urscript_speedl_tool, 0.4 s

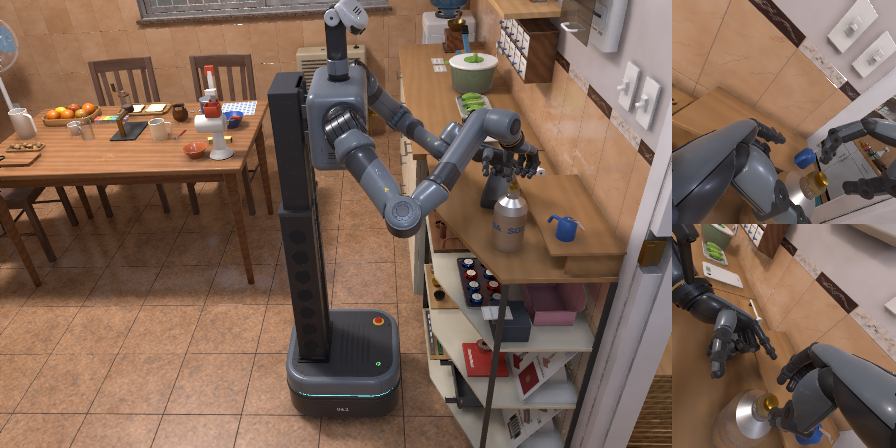R 466 785 1370, 0 100 0, 80 0 60, 32, tips 17 22 123, 26 71 124, 6 71 124, -15 71 121. L 459 827 1450, 10 28 -95, -97 -19 -15, 70, tips 17 12 122, 29 -105 124, 6 -44 76, -13 -40 68. Base. Camera 1036, -4 56 83, 100 6 0

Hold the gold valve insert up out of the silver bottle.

speedl(in_tool([-0.001, -0.002, 0.025, 0.00, 0.00, 0.00]), a=5) # right
rq_move(169) # right
set_thumb([0.000, 0.000, 0.000]) # right
set_index([0.000, 0.000, 0.000]) # right
set_middle([0.000, 0.000, 0.000]) # right
set_ring([0.000, 0.000, 0.000]) # right
speedl(in_tool([0.000, 0.000, 0.000, 0.00, 0.00, 0.00]), a=5) # left
rq_move(131) # left
set_thumb([0.000, -0.047, 0.004]) # left
set_index([-0.002, 0.034, 0.003]) # left
set_middle([0.000, 0.000, 0.000]) # left
set_ring([0.000, 0.000, 0.000]) # left
set_base([0.000, 0.000, 0.000])
